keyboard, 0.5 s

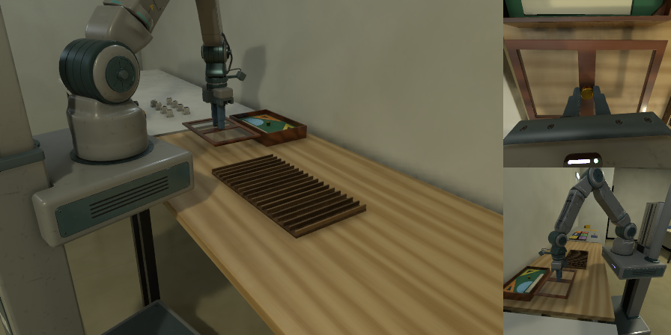R -105 375 1184, 1 100 -1, 60 -1 -80, 21. Base. Camera 437, 0 41 91, 100 0 0

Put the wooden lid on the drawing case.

> d90 r30 w58 q1 l2 x8
